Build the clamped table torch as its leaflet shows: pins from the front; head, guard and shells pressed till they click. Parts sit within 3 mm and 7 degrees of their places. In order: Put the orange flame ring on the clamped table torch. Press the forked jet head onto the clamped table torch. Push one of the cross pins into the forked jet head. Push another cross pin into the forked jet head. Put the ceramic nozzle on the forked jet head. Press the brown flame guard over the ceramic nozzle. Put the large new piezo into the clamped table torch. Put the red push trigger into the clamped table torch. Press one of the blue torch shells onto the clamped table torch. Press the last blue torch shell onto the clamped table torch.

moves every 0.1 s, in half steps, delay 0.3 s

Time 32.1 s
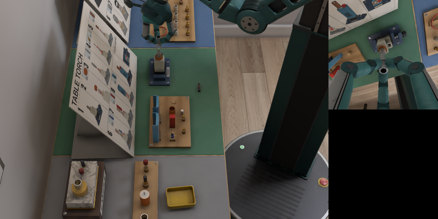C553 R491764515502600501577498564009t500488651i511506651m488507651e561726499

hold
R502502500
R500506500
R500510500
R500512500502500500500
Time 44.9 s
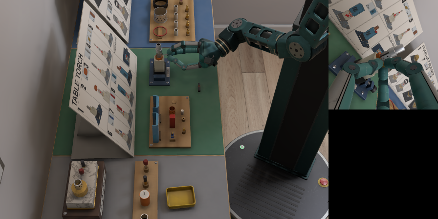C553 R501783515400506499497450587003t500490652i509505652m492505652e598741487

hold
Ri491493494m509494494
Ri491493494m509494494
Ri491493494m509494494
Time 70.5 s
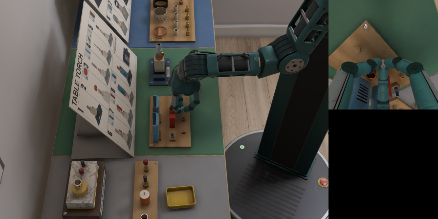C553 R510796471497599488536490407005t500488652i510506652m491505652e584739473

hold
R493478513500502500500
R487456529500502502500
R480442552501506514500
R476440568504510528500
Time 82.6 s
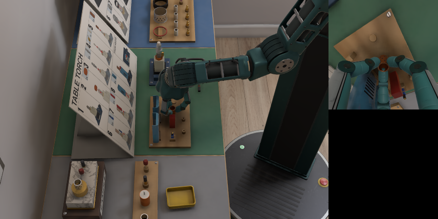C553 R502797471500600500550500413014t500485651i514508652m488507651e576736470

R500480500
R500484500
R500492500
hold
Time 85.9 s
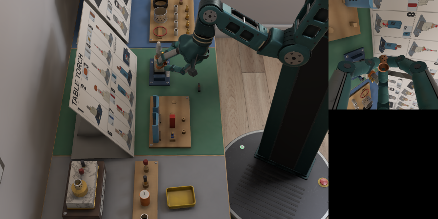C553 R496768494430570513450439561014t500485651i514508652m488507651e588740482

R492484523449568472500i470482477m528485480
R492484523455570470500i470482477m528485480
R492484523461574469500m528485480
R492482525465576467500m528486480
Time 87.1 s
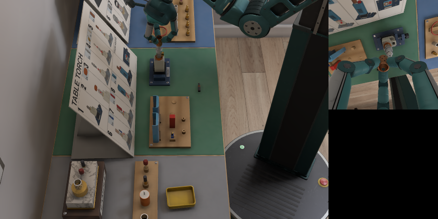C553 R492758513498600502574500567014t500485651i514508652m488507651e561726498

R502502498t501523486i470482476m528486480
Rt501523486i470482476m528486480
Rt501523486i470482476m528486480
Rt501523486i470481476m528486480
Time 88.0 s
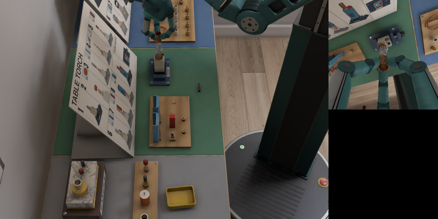C553 R492760515499600502576499565014t500485651i514508652m488507652e561726499

R500514500t501523486i470481476m528486480
R500508500t501523486i470481476m528486480
Rt501523486i470481477m528486481
Rt501523486i470481476m528486481
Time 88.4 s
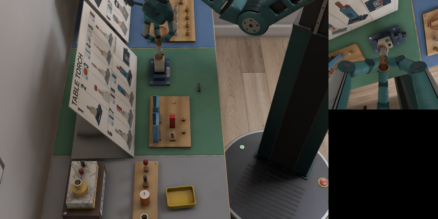C553 R491763515499600502576500564014t500485651i514508652m488507651e562726498

Rt501523486i470481476m528486481
Rt501523486i470481476m528486481
Rt501523486i470481476m528486481
R502506500t501523486i470481476m528486481
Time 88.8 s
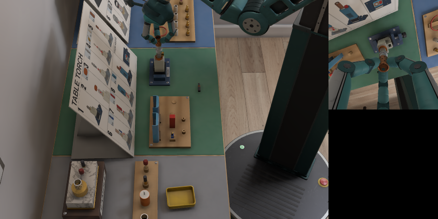C553 R491763515499600502576500565014t500485651i514508652m488507651e562726498

R504504500t501523486i470481476m528486481
R504502500t501523486i470481476m528486481
R504502500t501523486i470481476m528486481
Rt501523486i470481476m528486481
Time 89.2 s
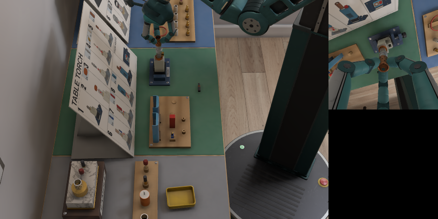C553 R491763515499600502576500565014t500485651i514508652m488507651e562727498

Rt501523486i470481476m528487481
R504504500t501523486i470481476m528487481
Rt501523486i470481476m528487481
R502506500t501523486i470481476m528487481
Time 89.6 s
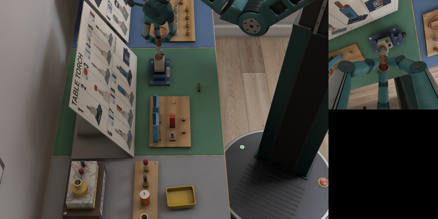C553 R492763515499600502576500565014t500485651i514508652m488507652e562727498

R500508500t501523486i471481476m528487481
Rt501523486i471481476m528487481
Rt501523486i471481476m528487481
Rt501523486i471481477m528487481
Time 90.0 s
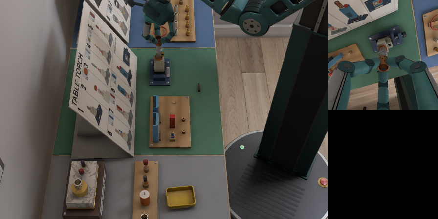C553 R492763515499600502576500565014t500485651i514508652m488507651e562727498

Rt501523486i471481477m528487481
Rt501523486i471481477m528487482
Rt501523486i471481477m528487482
Rt501523486i471481477m528487482
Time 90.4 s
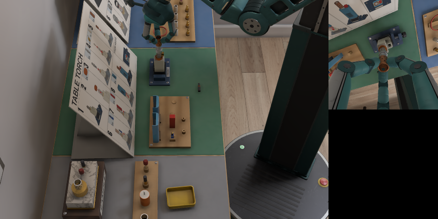C553 R492763515499600502576500565014t500485651i514508651m488507651e562727498

R502506498t501523486i471481477m528487482
R504504498t501523486i471481477m528487482
R504502498t501523486i471481477m528487482
R502502500t501523486i471481476m528487481
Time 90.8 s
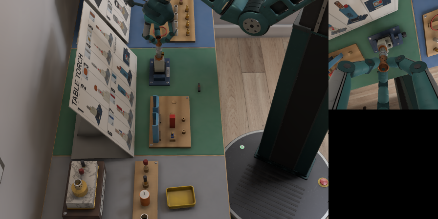C553 R492763515499600502576500564014t500485651i514508651m488507652e562727498

R500498502t501523486i471481477m528487481
R498498504t501523486i471481477m528487481
Rt501523486i471481477m528487481
R496500500t501523486i471481477m528487481
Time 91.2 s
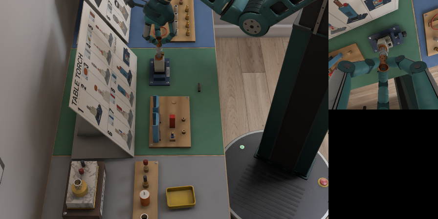C553 R492764515499600502576499565014t500485651i514508651m487507652e563727498

Rt501523486i471481477m528487481
R498500498t501523486i471481477m528487481
R500498496t501523486i471481477m528487481
Rt501523486i471481477m528487481
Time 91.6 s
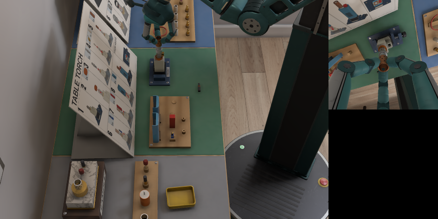C553 R492764515499600502576499565014t500485651i514508652m487507652e562727498

R502500498t501523486i471481477m528487481
R504500498t501523486i471481477m528487481
R502500500t501523486i471481477m528487481
Rt501523486i471481477m528487481
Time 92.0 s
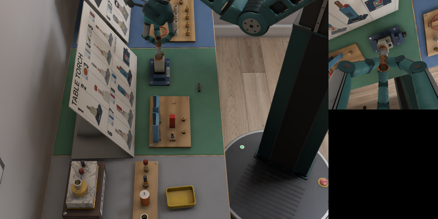C553 R492764514499600502576499565014t500485651i514508652m487507652e562727498

R500502502t501523486i471481477m528487481
R500504502t501523486i471481477m528487481
R500504502t501523486i471481477m528487481
R500502500t501523486i471481477m528487481
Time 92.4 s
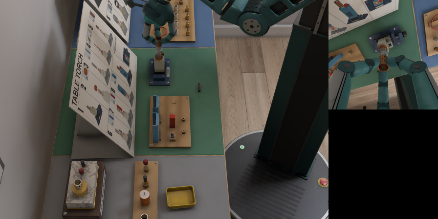C553 R492764514499600502576500565014t500485651i514508652m487507652e562727498

Rt501523486i471481477m528487481
Rt501523486i471481477m528487481
Rt501523486i471481477m528487481
R500506500t501523486i471481477m528487481
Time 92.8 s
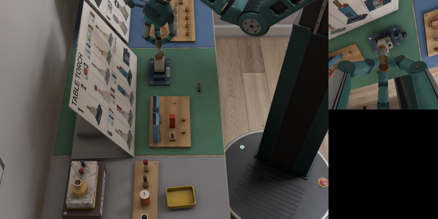C553 R492764515499600502576500565014t500485651i514508652m487507652e562727498

R500512500t501523486i471481477m528487481
R500516500t501523486i471481477m528487481
R500518500t501523486i471481477m528487481
R500518500t501523486i471481477m528487481
R500518500t501523486i471481477m528487481
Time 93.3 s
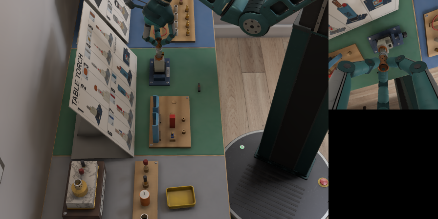C553 R492766515499600502576499565014t500485651i514508652m487507652e563727498

R500522500t501523486i471481477m528487481
R500528500t501523486i471481477m528487481
R500528500t501523486i471481477m528487481
R500526500t500522487i471483478m529483477
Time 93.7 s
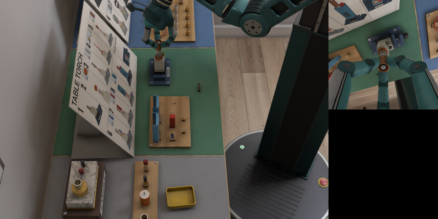C553 R492768515499600502576500565014t500485651i514508651m487507652e563727498

hold
hold
hold
R498512500
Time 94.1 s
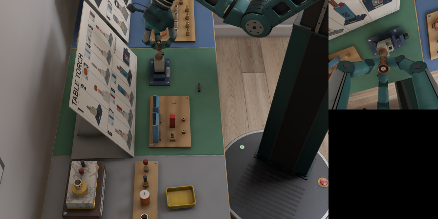C553 R492769515498600502576500565014t500485651i514508651m488507651e564728498

R498504500
R498500500
R498498500
hold
R500498500
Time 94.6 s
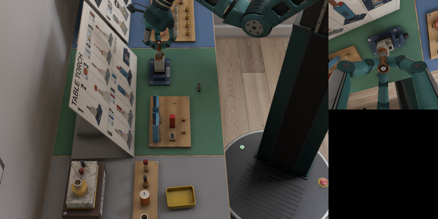C553 R492769515499600502576500565014t500484651i514508651m488507651e564728498

hold
hold
Rt500512494i484491491m515491491
Rt500499500i499500500m501500500
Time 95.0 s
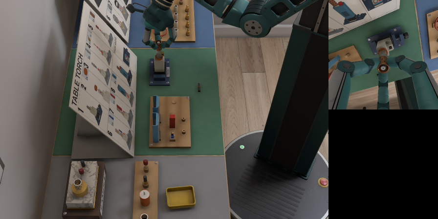C553 R492769515499600502576499565014t500484651i514508651m488507651e563728498

Ri501500500m499500500
Rt500499500i501501500m499501500
Rt500499499i501501499m499501499
Rt500498499i502501499m499501499
Rt500497499i502501499m498501499
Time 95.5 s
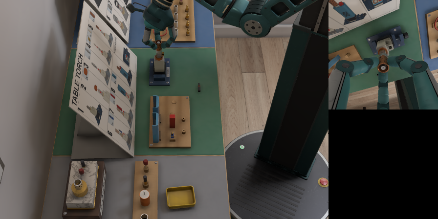C553 R492769515499600502576500565019t500482652i516509652m486508652e563728498

R500500500t500498500i502501500
R500496500m498501500
R500486500t500499501i502501501m497502501
R500476500t500498501m497502501
R500468500t500498501m497502501
R500472500m498501501
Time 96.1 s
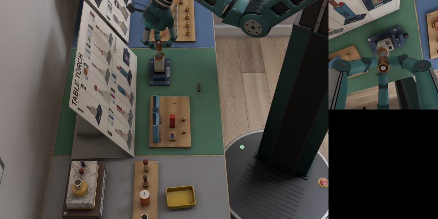C553 R492768515499600502576500565024t500479651i518511652m483510651e563727498

R500484500
hold
hold
hold
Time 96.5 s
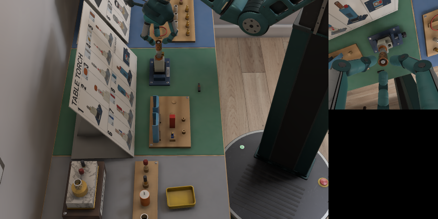C553 R492763515499600502576500565028t500477652i519511652m481511652e562726498

R504494478t500504500i496498500m504498500
R508488453500500502500
R513498425503502508500t500504500m504498500
R517514402506506518500t500504500i496498500m504498500
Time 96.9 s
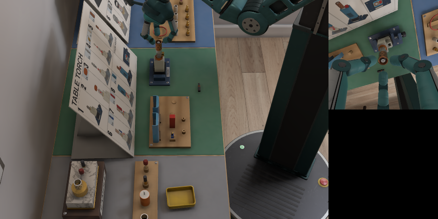C553 R492762513499600502576500565028t500478652i519511652m481511652e562727498

R521522394507506534500t500504500i496498500m504498500
R521522400508506543500t500502500i499499500m501499500
R523522400503508538500t500508497i490494495m511494495
R521522398498510524500t500501500i499499500m501499500
